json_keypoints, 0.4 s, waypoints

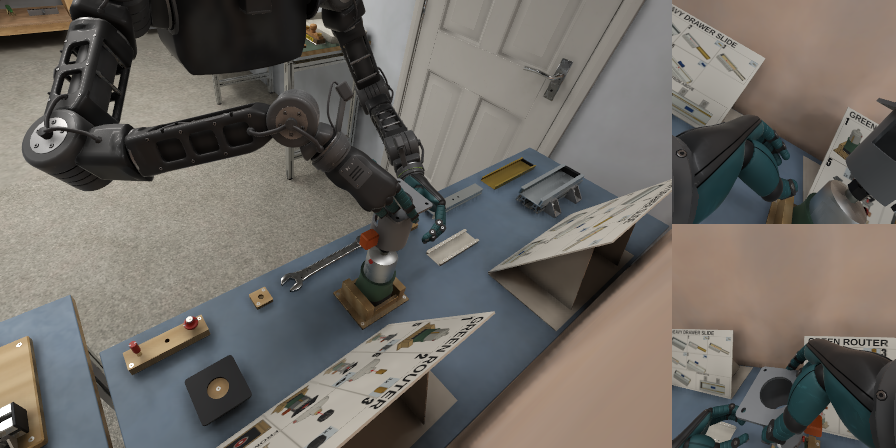R 598 -1 300, 2 64 -77, 100 -1 2, 57, tips 15 -2 124, 15 95 125, 6 45 63, -10 43 56. L 590 114 153, 45 -76 -47, -86 -51 -1, 30, tips 15 -24 125, 21 -69 125, 4 -69 125, -12 -70 122. Camera 890 -379 695, -54 46 -71, 58 81 9
{"right": {"points": [595.9, -77.8, 392.1, 559.7, -0.6, 299.4, 636.4, -1.2, 300.6], "thumb": [15.0, -1.8, 124.5], "index": [14.7, 94.8, 125.3], "middle": [6.4, 45.0, 62.7], "ring": [-9.8, 43.1, 55.7]}, "left": {"points": [536.5, 205.7, 209.4, 568.8, 101.7, 153.1, 611.9, 127.0, 153.4], "thumb": [15.1, -24.1, 124.5], "index": [20.9, -69.2, 125.2], "middle": [4.1, -69.0, 125.4], "ring": [-12.4, -69.6, 121.7]}}

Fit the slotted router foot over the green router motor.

{"right": {"points": [595.6, -78.6, 360.9, 567.0, -1.2, 268.5, 628.6, -1.7, 269.5], "thumb": [16.1, 24.3, 124.6], "index": [16.2, 69.5, 125.4], "middle": [6.5, 44.2, 63.3], "ring": [-9.8, 43.1, 55.6]}, "left": {"points": [536.5, 205.6, 209.3, 568.9, 101.6, 153.1, 612.0, 126.8, 153.4], "thumb": [15.2, -24.1, 124.5], "index": [20.9, -68.9, 125.7], "middle": [4.1, -68.4, 124.9], "ring": [-12.4, -69.5, 121.7]}}
